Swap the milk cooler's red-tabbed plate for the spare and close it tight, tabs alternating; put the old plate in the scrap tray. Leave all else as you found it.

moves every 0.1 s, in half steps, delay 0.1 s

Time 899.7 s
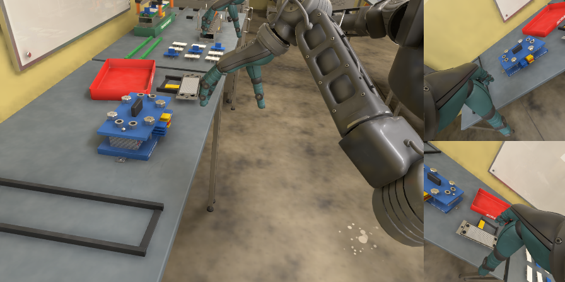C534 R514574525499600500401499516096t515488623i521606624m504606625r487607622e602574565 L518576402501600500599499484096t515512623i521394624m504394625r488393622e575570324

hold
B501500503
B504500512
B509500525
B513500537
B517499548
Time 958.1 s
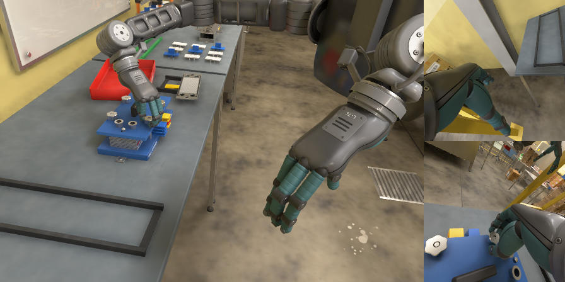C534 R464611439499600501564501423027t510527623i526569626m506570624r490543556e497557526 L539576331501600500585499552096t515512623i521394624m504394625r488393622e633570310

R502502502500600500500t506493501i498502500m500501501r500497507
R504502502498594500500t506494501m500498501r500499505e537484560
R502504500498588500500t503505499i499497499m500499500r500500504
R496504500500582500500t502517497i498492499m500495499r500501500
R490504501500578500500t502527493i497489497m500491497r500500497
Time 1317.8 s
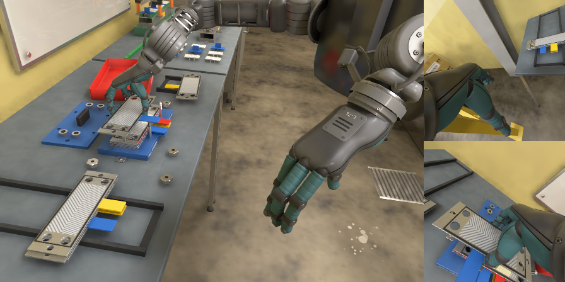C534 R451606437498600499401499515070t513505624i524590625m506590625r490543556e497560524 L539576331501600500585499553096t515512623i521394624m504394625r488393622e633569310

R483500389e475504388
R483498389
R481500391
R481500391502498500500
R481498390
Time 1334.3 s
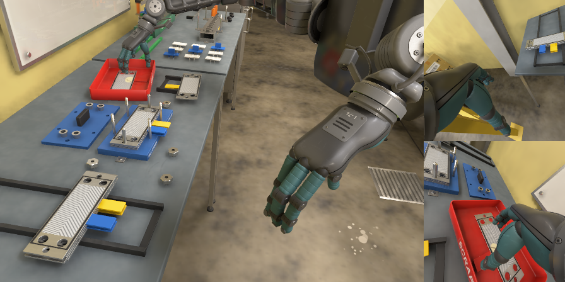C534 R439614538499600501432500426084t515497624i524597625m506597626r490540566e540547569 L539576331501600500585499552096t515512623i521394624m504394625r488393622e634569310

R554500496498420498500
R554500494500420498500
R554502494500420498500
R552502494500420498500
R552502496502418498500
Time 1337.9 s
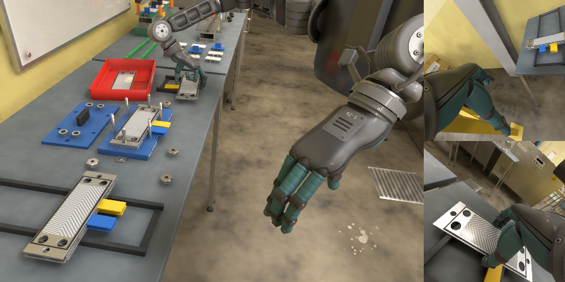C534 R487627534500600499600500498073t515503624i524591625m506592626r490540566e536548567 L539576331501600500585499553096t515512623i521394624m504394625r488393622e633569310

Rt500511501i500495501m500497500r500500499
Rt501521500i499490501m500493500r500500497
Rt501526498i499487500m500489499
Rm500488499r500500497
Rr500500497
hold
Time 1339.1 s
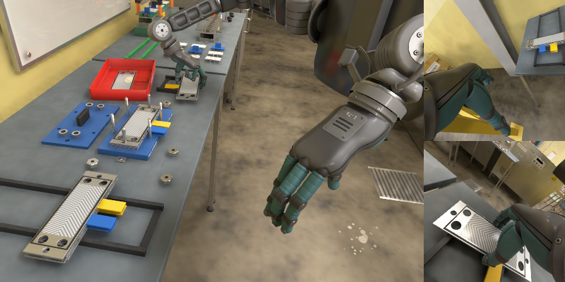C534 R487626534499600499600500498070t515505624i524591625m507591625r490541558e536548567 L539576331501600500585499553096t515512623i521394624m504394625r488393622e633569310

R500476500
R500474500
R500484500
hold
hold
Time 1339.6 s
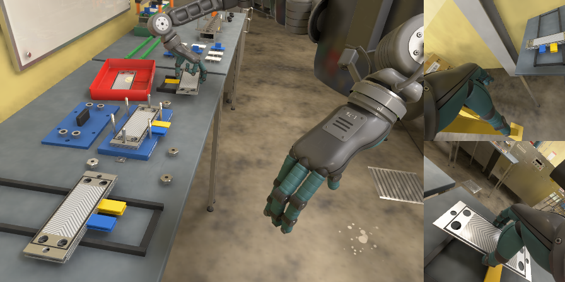C534 R487621534499600500600501498070t515505624i524591625m507591625r490542556e537548568 L539576331501600500585499552096t515512623i521394624m504394625r488393622e633569310

R498468500
R498436496500504500500
R492420483500518500500
R484424466500536498500
R477452446500550498500
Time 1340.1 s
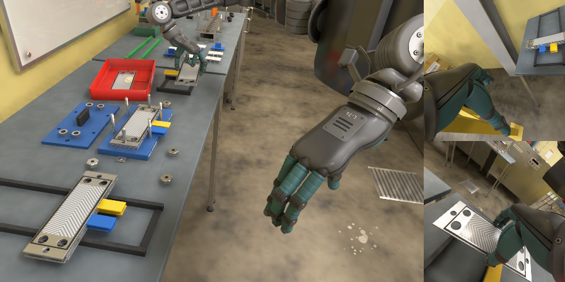C534 R486610533499600500600501492070t515505624i524591625m507591625r490542556e539547569 L539576331501600500585499552096t515512623i521394624m504394625r488393622e633569310

R472482437500560498500e481510494
R472498435500564498500
R475498439500566500500
R477500444500566500500
R477500446498566500500
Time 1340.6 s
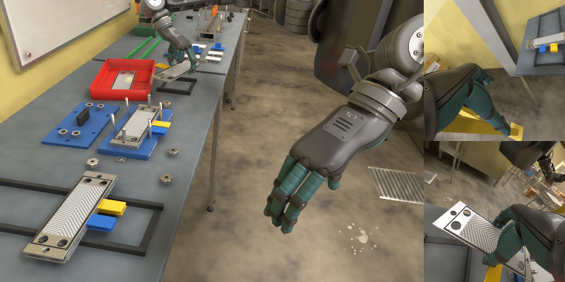C534 R480604517500600500582500442070t515505624i524591625m507591625r490542556e536548567 L539576331501600500585499553096t515512623i521394624m504394625r488393622e633569310

R478500448498566500500
R480500450500566500500
R480500452500566500500
R480500452500566502500
R482500454500566502500e524502511
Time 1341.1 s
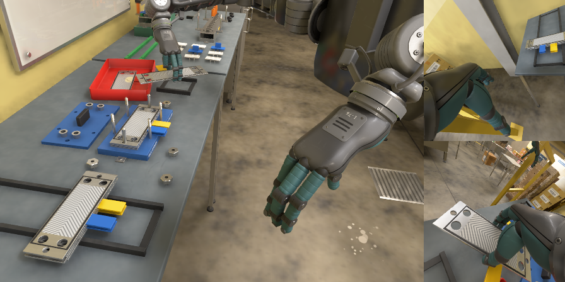C534 R474604503500600499534499406070t515505624i524591625m507591625r490542556e539547569 L539576331501600500585499553096t515512623i521394624m504394625r488393622e633569310

R482500454498564502500
R480500454498564502500
R480500454500566500500
R480500452500566502500
R482500452500566502500
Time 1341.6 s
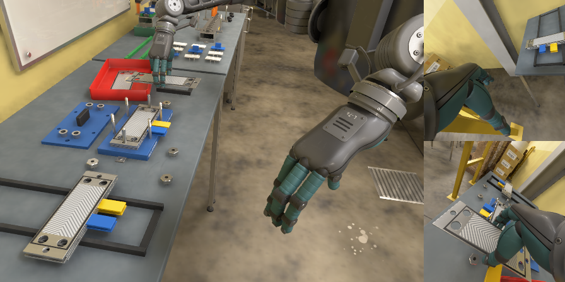C534 R469604491499600500475499403070t515505624i524591625m507591625r490542556e542546570 L539576331501600500585499553096t515512623i521394624m504394625r488393622e634569310

R482500452500564500500
R482500450500564500500
R480500448500566500500
R479500446502566500500
R477500444502566502500t502524498m499489499r500501500
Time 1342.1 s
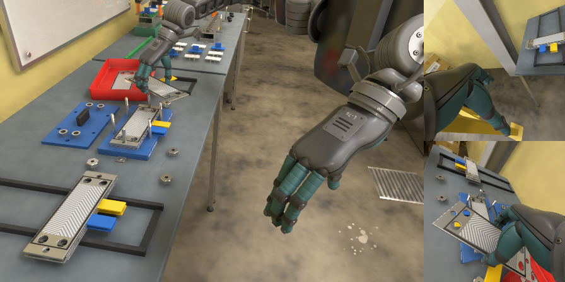C534 R464604478498600501425499434070t515505624i524591625m507591625r490542556e535546567 L539576331501600500585499553096t515512623i521394624m504394625r488393622e634569310

R475498443500566502500
R473498439500566502500
R472500435502566502500e403526415
R472508433502562502500
R475516439502552502500
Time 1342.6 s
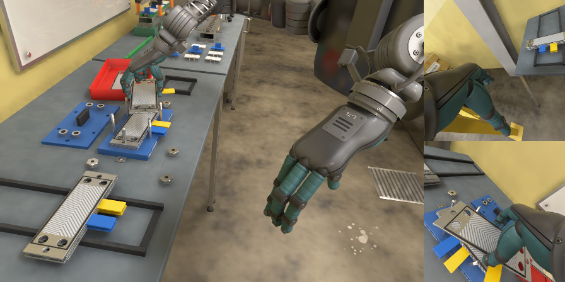C534 R457604462498600502401498489070t515506624i524591625m506591625r490543556e513552551 L539576331501600500585499553096t515512623i521394624m504394625r488393622e633569310

R485526461502534500500
R494526487502516500500
R500518500
hold
hold
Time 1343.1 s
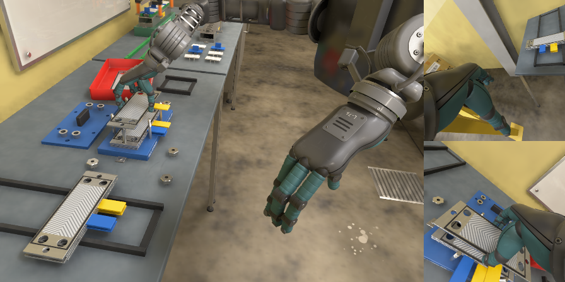C534 R454609453499600503401498516070t515505624i524591625m506591625r490543556e502557537 L539576331501600500585499552096t515512623i521394624m504394625r488393622e633569310

hold
R500500502
R500504502500498500500
R500506502
R500508500
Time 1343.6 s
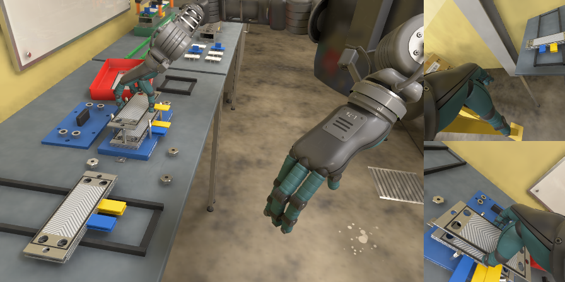C534 R454610453498600503401498515070t515505624i524591625m506591625r490543556e503557537 L539576331501600500585499553096t515512623i521394624m504394625r488393622e634569310

R500510500
R500510500
R500508500
R500506500
hold
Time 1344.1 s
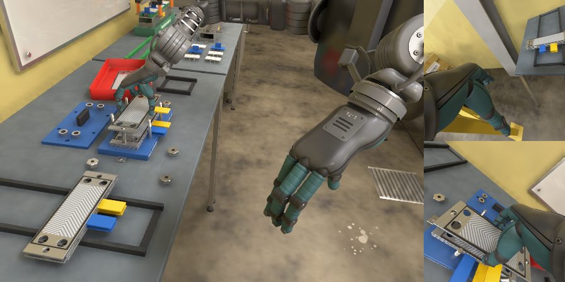C534 R454612453498600503401498515070t515505624i524591625m506591625r490543556e503557537 L539576331501600500585499553096t515512623i521394624m504394625r488393622e634569310

hold
Rt500523498i500487500
hold
R500500500
R500506500
R500512500
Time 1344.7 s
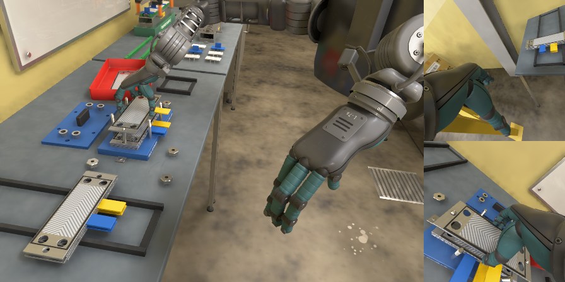C534 R454612453498600503401498515070t515505624i524591625m506591625r490543556e503557537 L539576331501600500585499553096t515512623i521394624m504394625r488393622e634569310

R498516500
R498516500
R500516500
R500516500
R500518500
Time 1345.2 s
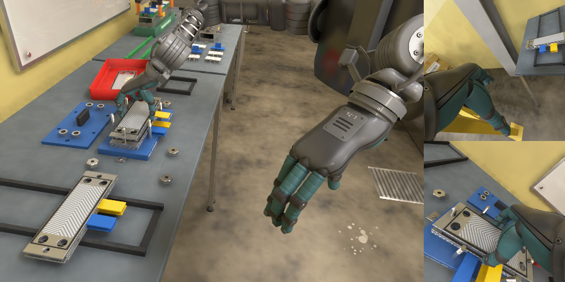C534 R454616453498600503401498515070t515505624i524591625m506591625r490543556e503559537 L539576331501600500585499553096t515512623i521394624m504394625r488393622e634569310

R500516502
R500514502
R498510502
R498508502
R500506502
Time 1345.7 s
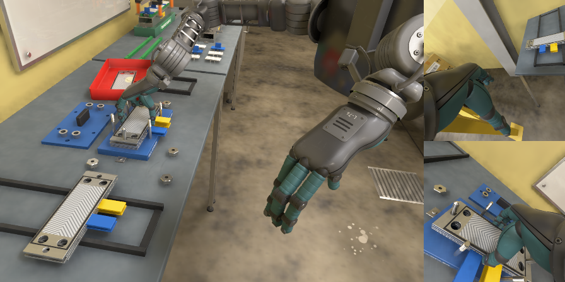C534 R454620453498600503401498515070t515505624i524591625m506591625r490543556e503560536 L539576331501600500585499553096t515512623i521394624m504394625r488393622e634569310

R500504502
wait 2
Rt500512500i499494501m500495500
Rt500501500i500500501m500500501
Rt500498500i500502500m500502500
R500502500t500496500i500504500m500504500
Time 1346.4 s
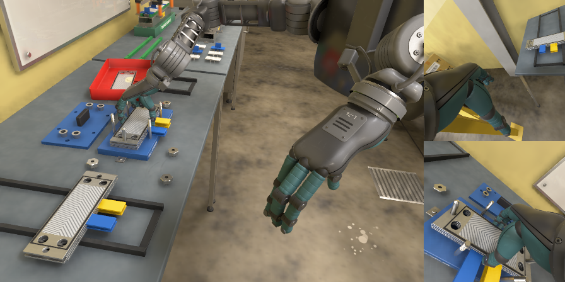C534 R454621453498600503401498515072t515504624i524591626m506591626r490543556e503560537 L539576331501600500585499553096t515512623i521394624m504394625r488393622e634569310

Rt500492500i500506499m500507499r500499502
Rt500492500i500504500m500504500r500498506
Rm500501500r500497507
Rt500496500m500499500r500498506
Ri500499500r500499504
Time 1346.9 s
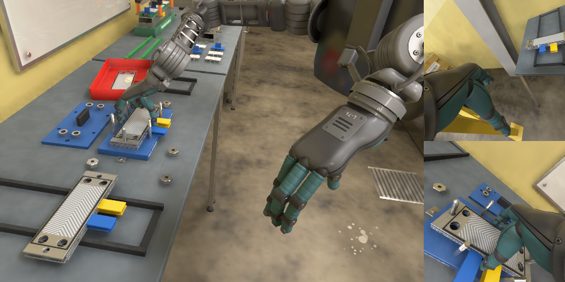C534 R454621454498600503401498515086t515496624i524597625m506597626r490541561e503560536 L539576331501600500585499553096t515512623i521394624m504394625r488393622e634569310

R500498498t500499500r500500503
hold
Rt500501499
Rt500502499
hold
Rt501502500
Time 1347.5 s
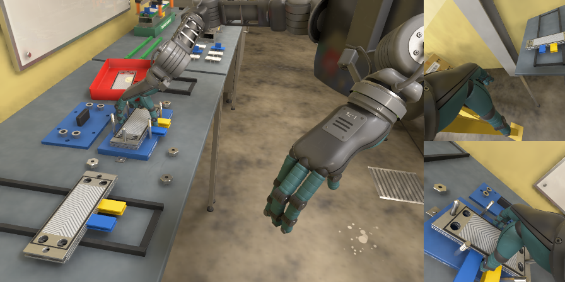C534 R454621453498600503401498515086t514495624i524596625m506596625r490540566e503560536 L539576331501600500585499553096t515512623i521394624m504394625r488393622e634569310

R500484500
R500456500
R497434490
R495422474e486478482
R492438447500500498500
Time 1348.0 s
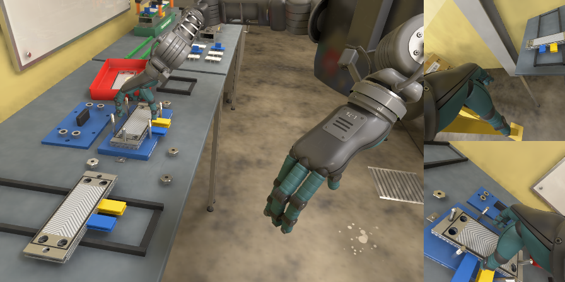C534 R453613453498600503401498515084t515497624i524596625m506596625r490540566e502558536 L539576331501600500585499552096t515512623i521394624m504394625r488393622e634569310

R486468419
R484492399
R481500395
R482500397
R482500397498500502500e478498398
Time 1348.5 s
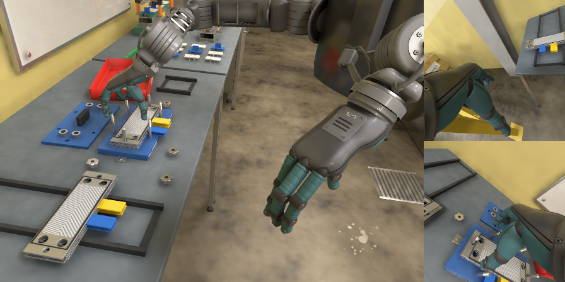C534 R450605432500600503401499515084t515497624i524596625m506596625r490540566e494558517 L539576331501600500585499553096t515512623i521394624m504394625r488393622e633569310

R483500395
R482498397498500500500
R484500397
R482500397
R482500397498500502500
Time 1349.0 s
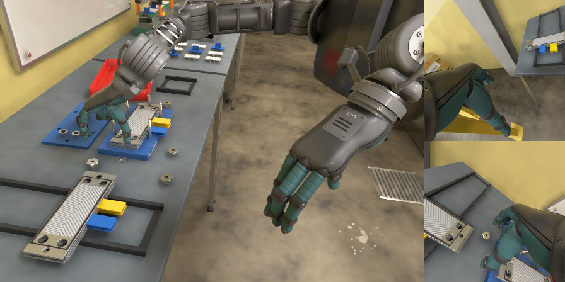C534 R445605404500600502401500515084t515497624i524596625m506596625r490540566e490559489 L539576331501600500585499553096t515512623i521394624m504394625r488393622e633569310

R482498397
R483500395e534488383
R481504395498500502500
R483516409
R488536433
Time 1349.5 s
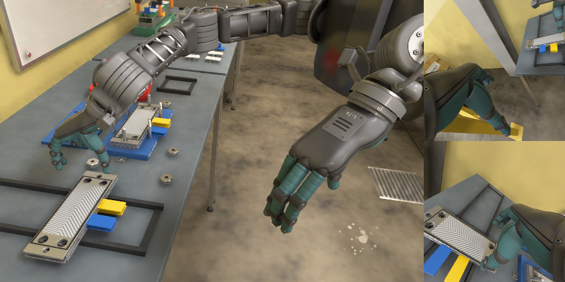C534 R441605377500600502401500515084t515497624i524596625m506596625r490540566e498557458 L539576331501600500585499553096t515512623i521394624m504394625r488393622e633569310

R491542461498502502500
R496536484
R498522496498500500500
R496510500
R498502500
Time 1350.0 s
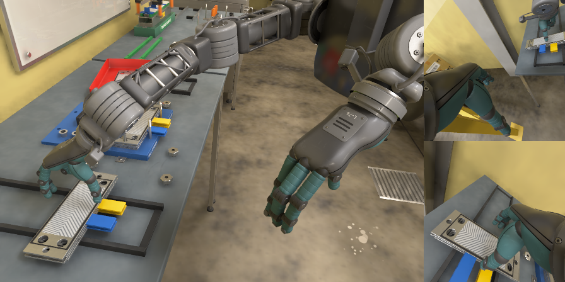C534 R440614367500600501401500516084t515497624i524596625m506596625r490540566e509559443 L539576331501600500585499552096t515512623i521394624m504394625r488393622e633569310

hold
hold
R500514502500500502500
R500528502
R500532500
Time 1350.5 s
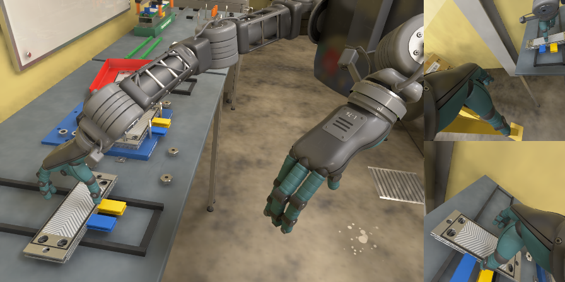C534 R439615367499600501401499516084t515497624i524596625m506596625r490540566e508560443 L539576331501600500585499553096t515512623i521394624m504394625r488393622e633569310

R500528500
R500522500
R500516500
R500512500
R500508500
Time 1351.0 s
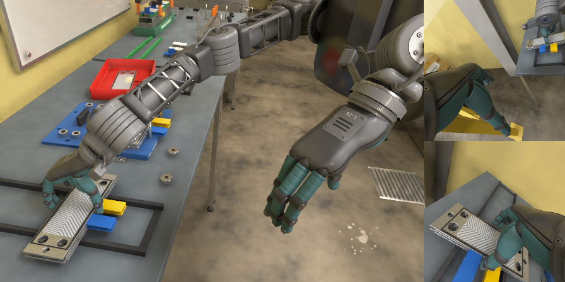C534 R439622367499600501401499516084t515497624i524596625m506596625r490540566e510563442 L539576331501600500585499553096t515512623i521394624m504394625r488393622e633569310

R500504498
R500502496
hold
R500500498t500500501
hold
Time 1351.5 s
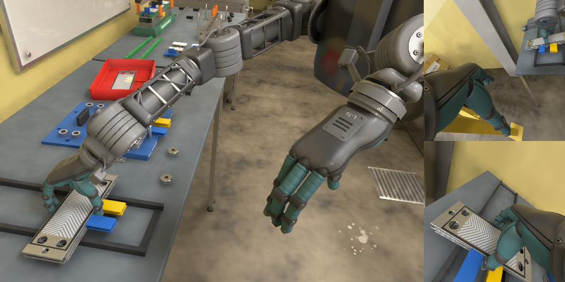C534 R439623366499600501401499516084t515497624i524596625m506596625r490540566e511564441 L539576331501600500585499553096t515512623i521394624m504394625r488393622e633569310

Rt500507500i500495500m500495500
Rt500504500
Rt500503500i500495500m500495500
Rt500504500i500495500m500495500
Ri500495500m500495500
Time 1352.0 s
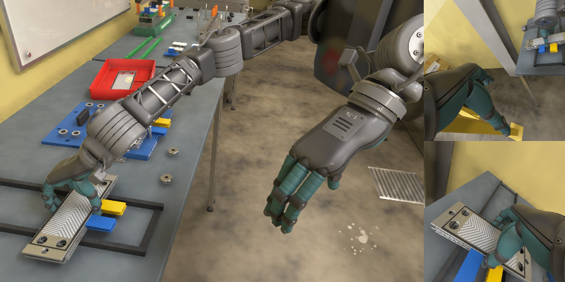C534 R439623366499600501401499516074t515501625i524591625m506591625r490540566e511564440 L539576331501600500585499552096t515512623i521394624m504394625r488393622e633569310

Rt500499500i499500500m500500499
Rt500508501i499496501m500497500r500500499
Rt501518500i499492500m500493499r500500497
Rt501525499i499488500m500489499
Rm500489499r500500497
Ri499487500m500488499r500500497
hold
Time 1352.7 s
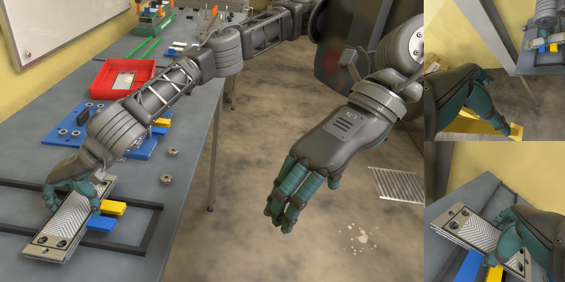C534 R439623366499600501401499516070t515504625i523590625m506590625r490540562e511564440 L539576331501600500585499553096t515512623i521394624m504394625r488393622e633569310

Rt501523499r500500497
Rr500501497
hold
R500498500
R500496500r500501498
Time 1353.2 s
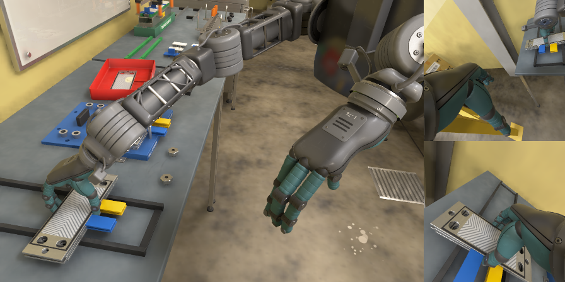C534 R439623366499600501401499516070t515504625i523589625m506589625r490541558e511564440 L539576331501600500585499553096t515512623i521394624m504394625r488393622e633569310

R500492500
R500488500
R500482500i500487500r500501499
R500476500
R500478498
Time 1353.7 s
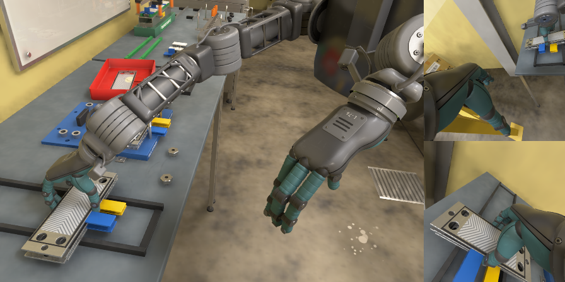C534 R439620366499600501401499516070t515504625i524589625m506589625r490542556e510563441 L539576331501600500585499552096t515512623i521394624m504394625r488393622e633569310

hold
hold
hold
R500468500
R500438504
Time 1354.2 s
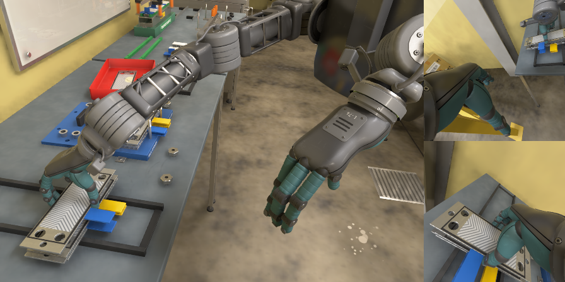C534 R440618366499600501401499516070t515504625i524589626m507589625r490543556e510562442 L539576331501600500585499553096t515512623i521394624m504394625r488393622e633569310

R501434526e456470554
R506452552
R511470579
R518486597
R519498609
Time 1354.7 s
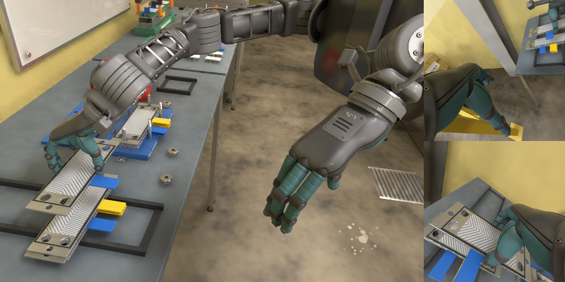C534 R441604378498600500401498516070t515504625i524589626m507589625r490543556e499557458 L539576331501600500585499552096t515512623i521394624m504394625r488393622e633569310

R519500612
R520502614e477498624
R519502612
R519500612
R519500612
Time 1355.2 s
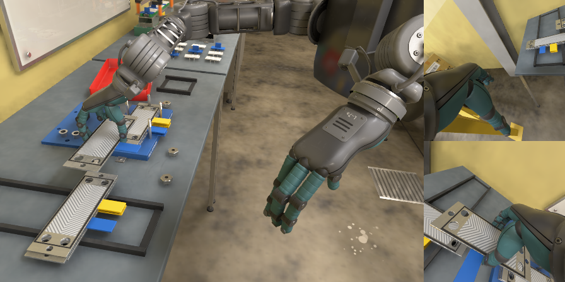C534 R446604408498600500401498516070t515504625i524589626m507589625r490543556e490558491 L539576331500600500585500552096t515512623i521394624m504394625r488393622e633570310

R518500613
R517500611500498500500t502524499i499488500m499488499
R517500611
R519500610e539486608
R518504603e541480594
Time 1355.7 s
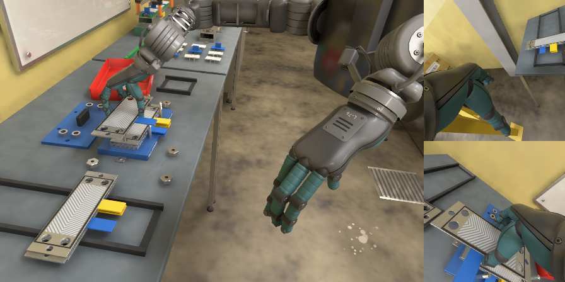C534 R451604437497600500401497515070t515504625i524589625m506589625r490543556e495558521 L539576331501600500585499552096t515512623i521394624m504394625r488393622e633570310

R515514589e542488580
R509520561
R506524532
R501520508
hold
